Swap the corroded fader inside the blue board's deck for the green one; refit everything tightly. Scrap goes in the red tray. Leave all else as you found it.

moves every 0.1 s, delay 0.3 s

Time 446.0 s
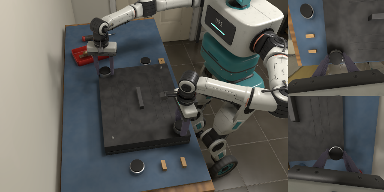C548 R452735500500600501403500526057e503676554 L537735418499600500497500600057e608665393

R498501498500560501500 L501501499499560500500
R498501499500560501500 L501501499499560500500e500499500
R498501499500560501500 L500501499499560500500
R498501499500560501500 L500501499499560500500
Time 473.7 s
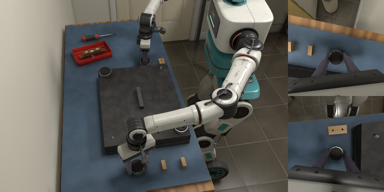C548 R501751537500600500493500400057e526684608 L493751381500600500413500451057e565674399

hold
R500486500500491500500 L500484500500496500500
R500471500500482500500 L499467500500491500500
R501458499500474500500 L498454503500488500500
R503455495500469500500 L494453509500486500500
R506464480500465500500 L483466523500484500500
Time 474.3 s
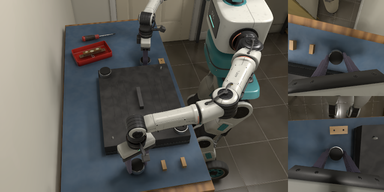C548 R501745537500600500506500400057e526681608 L492744381500600500416500446057e565672399

R511479465501463500500 L473483535500484500500
R514491456501464500500 L468495542500485500500e473493519
R515498454500468500500 L467500544500486500500
R513501461499474500500 L467501544500487500500
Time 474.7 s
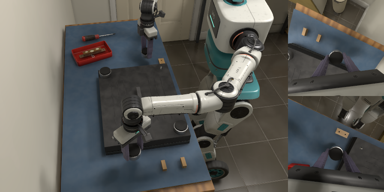C548 R504730529500600500554500416057e524673601 L486729390500600500430500428057e560667402

R510501470499480500500 L468501543500487500500
R506501482499488500500 L473501537500489501500
L479500528500491501500
R500500499 L489500515
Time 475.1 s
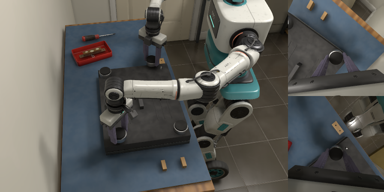C548 R510730512500600500583500445057e523672585 L472730409500600500447500415057e546666414

R500500500500500500500 L496500506
hold
hold
L500500500500499500500
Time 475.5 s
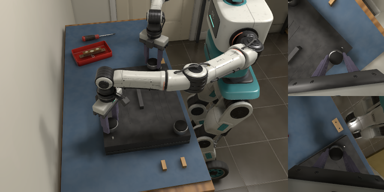C548 R510730510500600500585500448057e523672584 L466730417500600500454500411057e541666420

hold
hold
hold
hold
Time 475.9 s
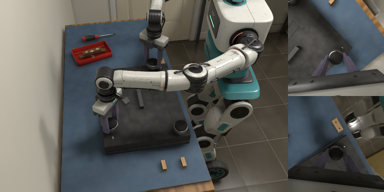C548 R510730510500600500585500448057e523672584 L466730417500600500454500411057e541666420

R510500501500494500500 L502500490500494500500
R520501502500487500500 L505501480500488500500
R524502502500484500500 L506502476501486500500
R522502502500485499500 L505502478500487500500
R514502501500491499500 L503501486500491500500
R506501501500496500500 L501501494499496500500
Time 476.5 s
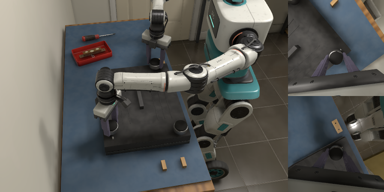C548 R516730511499600500591501459057e523673585 L467730411500600500465500406057e542666419

R502502500 L500502499
R500503500 L500503500
R500505500 L500504500
R500505500 L500505500
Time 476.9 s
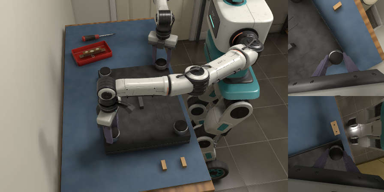C548 R521731511500600500596500470057e523673586 L468731406500600500475500403057e542667418

R500506500 L500506500
R500507500 L500507500
hold
R500501500500500500500 L500501500500500500500
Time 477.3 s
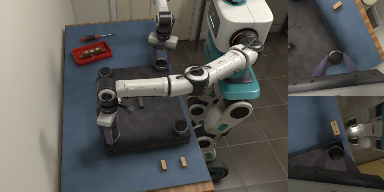C548 R521733511500600500595500470057e523675586 L468733406500600500475500403057e542668418

hold
hold
R500501500500525500500 L500501500500525500500
R500501500500550500500 L500501500500550500500
R500501499500559500500 L500501500500559500500
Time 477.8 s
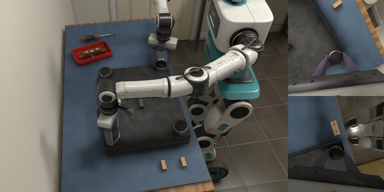C548 R521735511500600500595500470057e523675586 L468735406500600500475500403057e542668418

R500501499500560500500 L500501500500559500500
R500501499500561500500 L500501500500560500500
R500501499500561500500 L500501501500560500500
R500501499500560500500 L500501501500560500500
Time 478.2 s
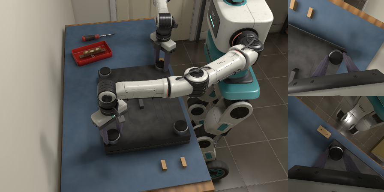C548 R521735511500600500545500411057e523675586 L468735406500600500413500451057e542669418

R500501499500560500500 L500501501500560500500
R500501499500560500500 L500501501500560500500
R500501499500561500500e500505498 L500501500500560500500
R500501499500561500500 L500501500500560500500e501497500
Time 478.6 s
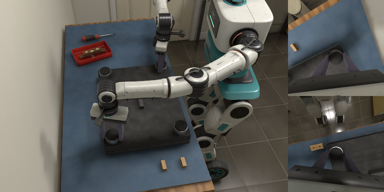C548 R521735511500600500458500409057e523675586 L468735406500600500407500537057e542669418

R500501499500560500500 L501501500500560500500
R500501499500560500500 L501501500500560500500
R500501499500560500500e500505499 L501501500500560500500
R500501499500560500500 L501501500500560500500
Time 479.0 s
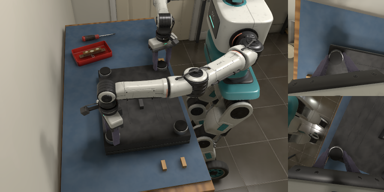C548 R521735511500600500403500476057e523676586 L468735406500600500471500596057e542668418

R500501499500560500500 L501501500500560500500
R500501499500560500500 L501501500500560500500
R499501499500561500500 L501501500499560500500
R499501499500561500500e501507499 L501501500499560500500
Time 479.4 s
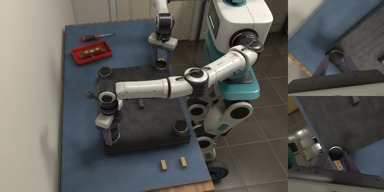C548 R521735511500600500421500561057e523677586 L468735406500600500557500582057e542669418

R499501499500560500500 L500501500499560500500
R499501499500560500500 L500501500500560500500
R499501499500560500500 L500501500500560500500
R499501499500560500500 L500501500500560500500
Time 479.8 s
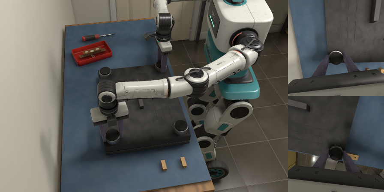C548 R521735511500600500498500600057e523679586 L468735406500600500600500507057e542669418

R500501499500558500510 L500501500500558500510
R500501499500547500506 L500501500500546500506
R500501499500528500500 L500501500500528500500
R499501500500492500500 L500501500500492500500
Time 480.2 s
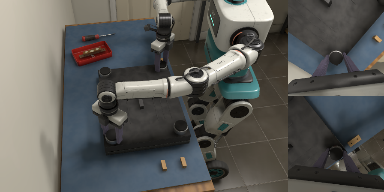C548 R521735511500600500576500565057e523681585 L468735406500600500568500427057e542669418

R499500501500459500500 L500501500500458500500
R500500501500443500500 L500500499500443500500
R500500500500440500500 L500500499500440500500
R500500499500440500500 L500500500500440500500
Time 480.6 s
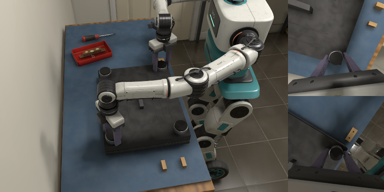C548 R521735511500600500573500569063e523680585 L468735406500600500573500431063e542669418

R500500500500440500500 L500500501500440500500
R500500500500440500500 L500500500500440500500
R500500500500440500500 L500500500500440500500
R500500500500440500500 L499500500500440500500
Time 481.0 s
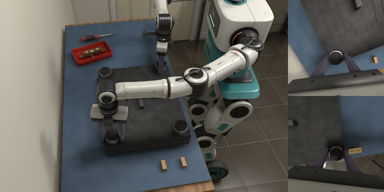C548 R521735511500600500491500600063e523679585 L468735406500600500599500514063e542669418

R500500500499440500500 L500500500500440500500
R500500500499441500500 L500500500500440500500
R500500500500441500500e500502500 L500500500500441500500
R500500500500440500500 L500500500500441500500
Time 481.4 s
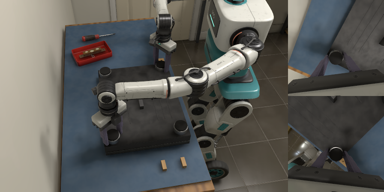C548 R521735511500600500417500555063e523677586 L468735406500600500551500586063e542669418

R500500500500440500500 L500499500500440500500
R500499500500440500500 L500499500499440500500
R500500500500440500500 L500500500499440500500e501496500
R500500500500440500500 L500500500500440500500
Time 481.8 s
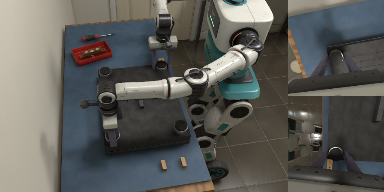C548 R521735511500600500405500470063e523677586 L468735406500600501465500594063e542670418

R500500500500440500500 L500500500500440500500
R500500500500440500500 L500500500500440500500
R500500500500440500500 L500500500500440500500
R500500500500441500500 L500500500500440500500
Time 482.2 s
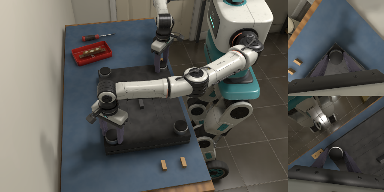C548 R521735511500600500464500407063e523676586 L468735406500600500405500531063e542669418

R500500500500441500500 L500500500500440500500
R500500500500440500500 L500500500500441500500
R500500500500442500491 L500500500500443500491
R500500500500454500500 L500500500500454500500
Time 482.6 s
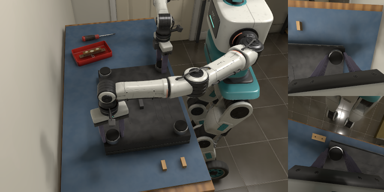C548 R521735511500600500550500414063e523676586 L468735406500600500417500445063e542669418

R500500500500472501500 L500500500500472500500
R500500500500508501500 L500500500500508500500
R500500500500542500500 L500500500500542500500
R500500500500557500500 L500500500500557500500
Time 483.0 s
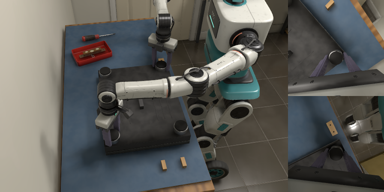C548 R521735511500600500593500464063e523675586 L468735406500600500468500405063e542669418

R500501500500559500500 L500500500500559500500
R500501500500560500500 L500500500500560500496
R501501499500560500500 L500500500500560500500
R501501499500560500495 L500500500500560500500
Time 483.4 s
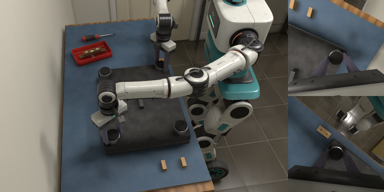C548 R521735511500600500545500410058e523675586 L468735406500600500413500451057e542669418

R501501499500560500500e500504500 L500500500500560500500
R501501499500560500500 L500500500500560500500e499497501
R500501499499560500500e500503499 L500500500500560500500
R500501499499560500500 L500500500500560500500
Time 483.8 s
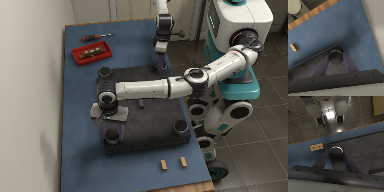C548 R521735511500600500457500409058e523676586 L468735406500600500407500537057e542670418

R500501499499560500500 L500500500500560500500
R500501498500559500500 L500500500500560500500
R500501498500559501500 L500500500500560500500
R500501498500560501500e500504498 L500500500500560500500
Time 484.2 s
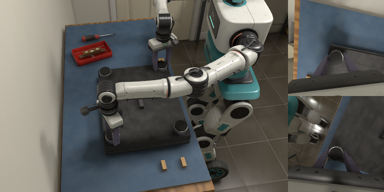C548 R521735512500600500403500477058e523677586 L468735406500600500471500596057e542669418

R500501498499560501500 L500500500500560500500
R499501498499560501500 L500500500500560500500e502498499
R499501499500560501500e501505499 L500500500500560500500
R499501499500560501500 L500500500500560500500
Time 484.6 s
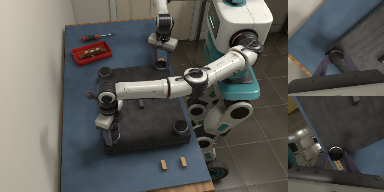C548 R521735511500600500421500561058e523678586 L468735406500600500557500582057e542670418

R499501499500560501500 L500500500500560500500
R499501499500560501500 L500500500500560500500
R499500499500560500500 L500500500500560500500
R499500499500560500500 L500500500500560500500
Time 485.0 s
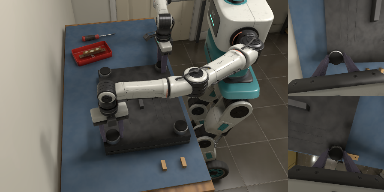C548 R521735511500600500498500600058e523679586 L468735406500600500600500507057e542669418

R499500499500558500510 L500500500500558500510
R499500500500546500505 L500500500500546500506
R499500500500532500500 L500500500500532500500
R499500500500517500500 L500500500500517500500
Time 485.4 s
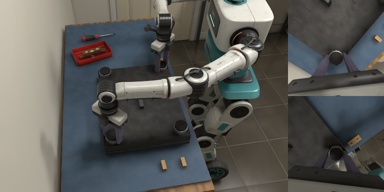C548 R521735511500600500576500565058e523681585 L468735406500600500568500427057e542669418

hold
hold
hold
hold
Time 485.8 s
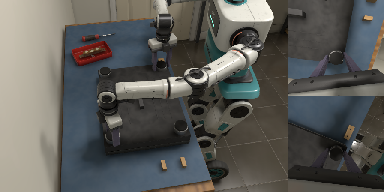C548 R521735511500600500592500539063e523681585 L468735406500600500543500410063e542669418

R500500500501475500500 L500500500500475500500
R500500500501450500500 L500500500500450500500
R500500500500441500500 L500500500500441500500
R500500500499441500500 L500500500500440500500
R500500500500440500500 L500500500500440500500
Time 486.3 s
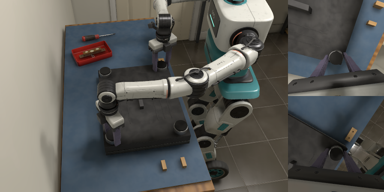C548 R521735511500600501572500569063e523680585 L468735406500600500573500431063e542669418

R500500500500440500500 L500500500500440500500
R500500500500440500500 L500500500500440500500
R500500500500440500500 L500500500500440501500
R500500500500440500500 L500500500500440501500
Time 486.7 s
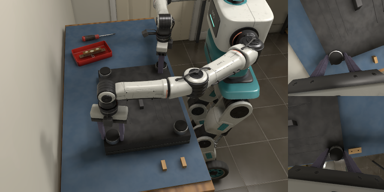C548 R521735511500600500491500600063e523679585 L468735406500600500599500514063e542670418

R500500499500440500500 L500501500500440500500
R500500500500440500500 L500501500500441500500
R500500500500440500500e500503500 L500500500500441500500
R501500500500441500500 L501500500500440500500e500497500
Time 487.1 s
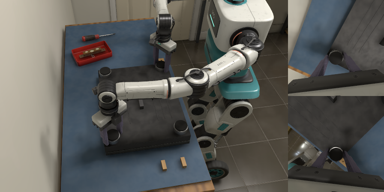C548 R521735511499600500417499555063e523677586 L468735406500600500551500586063e542670418

R501500500500441499500 L500500500500440500500
R500499500500440500500 L499499500500440500500
R499501500500440500500 L500500500500440500500
R499501500500440500500 L500500500500440500500
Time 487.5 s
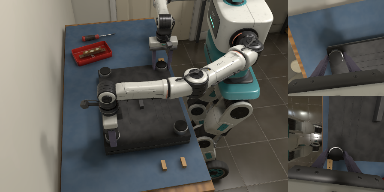C548 R521735511500600500405500470063e523677586 L468735406500600500465500594063e542669418

R500500500500440500500 L500500500500440500500
R501499500500440500500 L500500500500440500500
R500500500500440500500 L500500500500440500500
R500500500500440500500 L500500500500440500500
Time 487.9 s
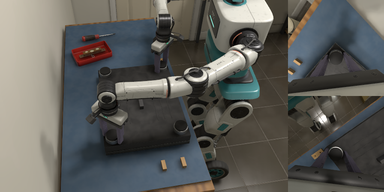C548 R521736511500600500464500407063e523676586 L468735406500600500405500531063e542669418

R500500500500440500500 L500500500500441500500
R500500500500440500500 L500500500500441500500
R500500500500443500491 L500500500500442500491
R500500500500454501500 L500500500500454500500
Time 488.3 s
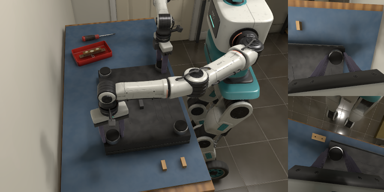C548 R521735511500600500551500414063e523676586 L468735406500600500416500445063e542669418

R500500500500472501500 L500500500500472500500
R500500500501508500500 L501500500500508500500
R500500500500542500500 L501500500500542500500
R500500500500557500500 L501500500500557500500
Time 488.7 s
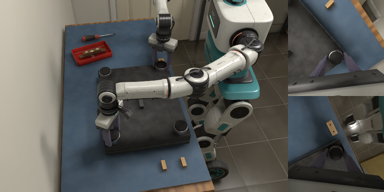C548 R521735511500600500593500464057e523675586 L468735406500600500468500405057e543669418

R500500500500560500496 L500500500500560500495
R500500500500560500500 L500500500500560500500
R501500500500560500500 L500500500499560500500
R501500499500560500500e500504500 L500500500499560500500
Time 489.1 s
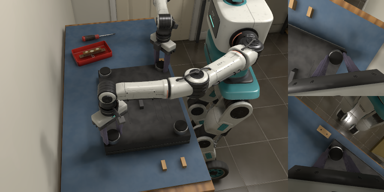C548 R521736511500600500545500410057e523675586 L468736406500600500413500451057e543669418

R501500499500560500500 L500500500500560500500e500497501
R501500499500560500500 L500500500500560500500
R501500499500560500500e500505499 L500500500500560500500
R500500499500560500500 L500500500500560500500
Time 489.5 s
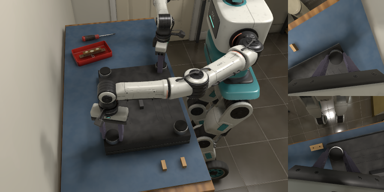C548 R521736511500600500458500409057e523676586 L468736406500600500407500538057e542669418

R500500498499560500500 L500500500500560500500
R500500498500560500500 L500500500500560500500
R500500498500560500500 L500500500500560500500
R500500498499560501500 L500500500500560500500
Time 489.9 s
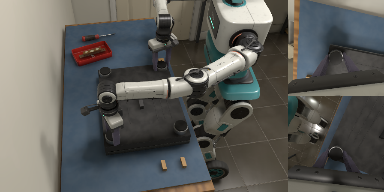C548 R521736512500600500403500477057e523677586 L468736406500600500472500596057e542670418

R500500498499560501500 L500500500500560500500
R499500498500560501500 L500500500500560500500
R499500498500560501500 L500500500500560500500e501496500
R499500499500560501500e501506499 L500500500500560500500
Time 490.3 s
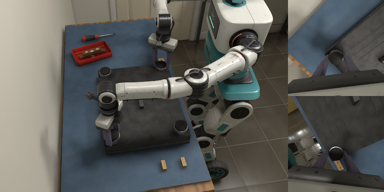C548 R521736511500600500421500561057e523678586 L468736406500600500557500582057e542670418

R499500499500560501500 L500500500500560500500
R499500499500560501500 L500500500500560500500
R499500499500560501500 L500500500500560500500
R499500499500560500500 L500500500500560500500
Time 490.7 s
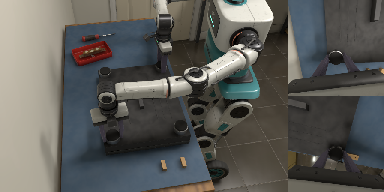C548 R521736511500600500499500600057e523680586 L468736406500600500600500507057e542669418

R499500499500557500510 L500500500500557500510
R499500500500546500506 L500500500500546500506
R499500500500528500500 L500500500500528500500
R499500500500492500500 L500500500500492500500
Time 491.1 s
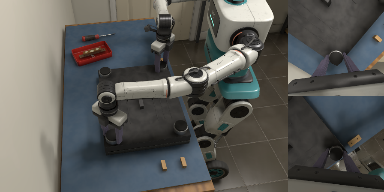C548 R521736511500600500576500565057e523681585 L468736406500600500569500427057e542669418

R500500500500458500500 L500500500500458500500
R500500500500443500500 L500500500500443501500
R500500500500440500500 L500500500500440501500
R500500500500440500500 L500499500500440500500
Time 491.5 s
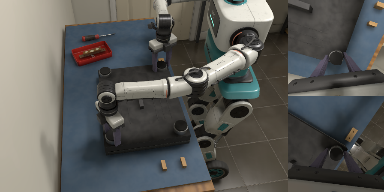C548 R521736511500600500572500569063e523681585 L468736406500600500573500431063e542669418

R500500500500440500500 L500500500500440500500
R500500500500440500500 L500500500500440500500
R500500500500440500500 L500500499500440500500
R500500500500440500500 L500500500500440500500
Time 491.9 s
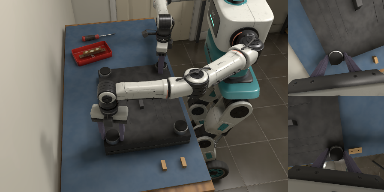C548 R521736511500600500491500600063e523679585 L468736406500600500599500514063e542669418

R500500500500440500500 L500500500500440500500
R500499500500440500500 L500500500500440500500
R500500500500440500500 L500500500500440501500
R500500500500440500500e500503501 L500500500500440501500
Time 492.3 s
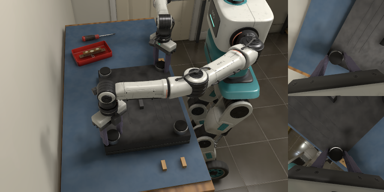C548 R521736511500600500417500555063e523677585 L468736406500600500551500586063e542669418

R500500500500440500500 L500500500500440500500
R500500500500440499500 L500500500500440500500
R500500500500440500500 L500499500500440500500
R500500500500440500500 L500500500500440500500e500497501
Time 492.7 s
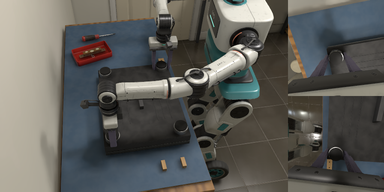C548 R521736511500600500405500469063e523677586 L468736406500600500464500593063e542670418

R500500500500440500500 L500500501500440500500
R500500500500440500500 L500500500500440500500
R500500500500443500485 L500500500500443500485
R500500500500454500500 L500500500500454500500
